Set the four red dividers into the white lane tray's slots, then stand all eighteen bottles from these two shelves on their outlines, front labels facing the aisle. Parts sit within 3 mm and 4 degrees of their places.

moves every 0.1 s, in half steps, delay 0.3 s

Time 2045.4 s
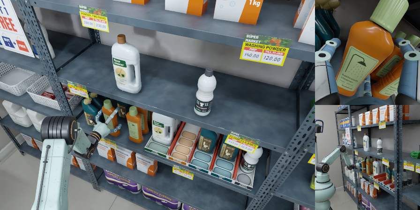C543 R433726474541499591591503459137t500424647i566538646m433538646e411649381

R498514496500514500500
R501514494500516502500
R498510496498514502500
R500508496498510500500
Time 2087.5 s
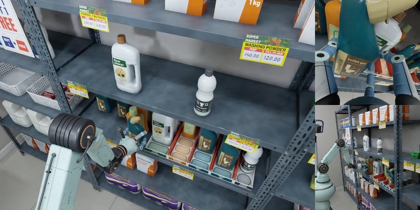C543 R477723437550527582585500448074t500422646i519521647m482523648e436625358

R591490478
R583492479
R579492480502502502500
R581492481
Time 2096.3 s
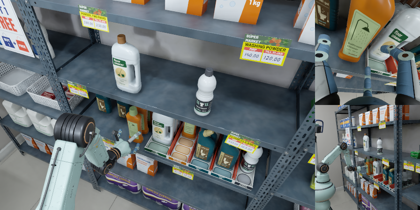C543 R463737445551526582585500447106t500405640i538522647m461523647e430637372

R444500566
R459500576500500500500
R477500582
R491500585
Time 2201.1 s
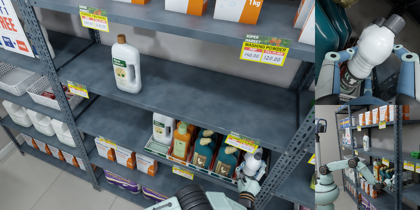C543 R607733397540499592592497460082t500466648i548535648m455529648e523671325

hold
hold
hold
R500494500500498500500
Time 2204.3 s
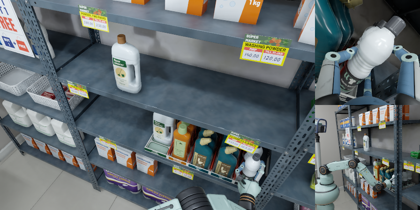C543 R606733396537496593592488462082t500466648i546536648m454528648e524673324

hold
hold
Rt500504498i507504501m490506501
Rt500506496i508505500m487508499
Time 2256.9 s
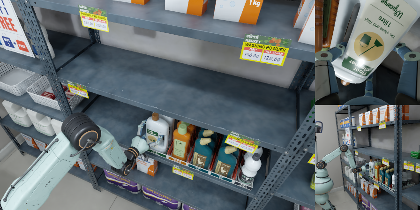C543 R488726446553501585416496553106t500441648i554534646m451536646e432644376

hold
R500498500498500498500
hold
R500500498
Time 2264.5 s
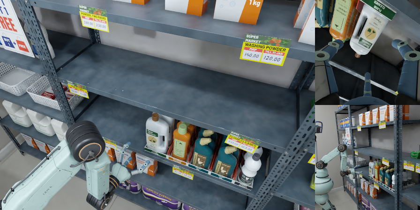C543 R469728409553502585415496553125t500430647i561535646m439536646e439641364

done
